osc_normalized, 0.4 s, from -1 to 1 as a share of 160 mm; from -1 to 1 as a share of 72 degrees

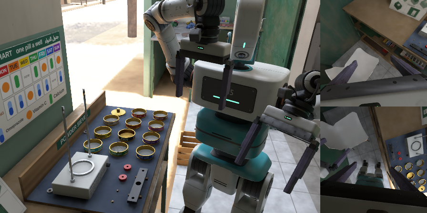R 373 6 1279, 0 0 -100, 0 -100 0, 128. L 422 226 1150, 55 -15 -82, -26 -97 0, 128. Base. Camera 1037 331 1596, -74 -52 -43, -58 81 3

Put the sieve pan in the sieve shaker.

[0.001, -0.007, 0.000, 0.000, 0.000, 0.000, -1.00, 0.004, -0.003, -0.001, 0.000, 0.000, 0.000, -1.00, 0.016, -0.001, -0.144]
